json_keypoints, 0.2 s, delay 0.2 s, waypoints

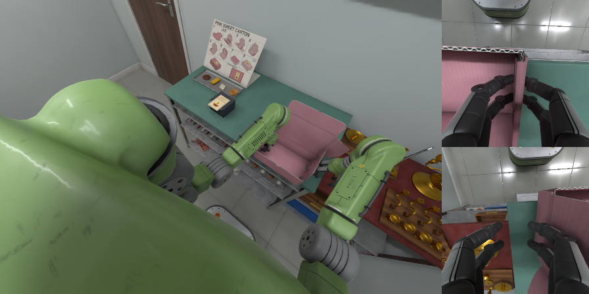R 526 -180 894, 6 -1 -100, 3 100 -1, 42, tips 19 -29 147, 18 29 147, -18 29 147, -18 -29 147. L 524 120 834, 5 0 -100, -1 100 0, 3, tips 19 12 145, 18 -7 146, -18 -8 145, -18 11 146. Base. Camera 85 42 1511, 38 31 -87, 64 -77 0
{"right": {"points": [518.9, -178.7, 1014.3, 524.8, -210.9, 894.8, 526.6, -149.1, 894.2], "thumb": [18.6, -29.1, 147.0], "index": [18.4, 28.8, 146.6], "middle": [-18.4, 29.0, 146.8], "ring": [-18.4, -28.8, 146.6]}, "left": {"points": [517.8, 120.3, 954.3, 524.1, 131.8, 834.5, 524.4, 108.8, 834.5], "thumb": [18.5, 12.3, 145.3], "index": [18.4, -6.7, 145.6], "middle": [-18.4, -7.7, 145.4], "ring": [-18.4, 11.3, 146.1]}, "base": [0.0, 0.0, 0.000]}

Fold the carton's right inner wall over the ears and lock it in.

{"right": {"points": [522.0, -129.1, 1022.6, 525.9, -163.9, 903.7, 527.7, -102.0, 901.8], "thumb": [18.6, -29.2, 147.0], "index": [18.4, 29.6, 146.7], "middle": [-18.4, 28.3, 147.0], "ring": [-18.4, -27.7, 146.9]}, "left": {"points": [515.6, 120.3, 954.2, 523.4, 130.5, 834.5, 523.8, 110.5, 834.5], "thumb": [18.5, -8.2, 134.3], "index": [18.4, 20.9, 128.6], "middle": [-18.4, 23.1, 125.6], "ring": [-18.4, -20.8, 127.0]}, "base": [-0.2, -0.1, 0.000]}
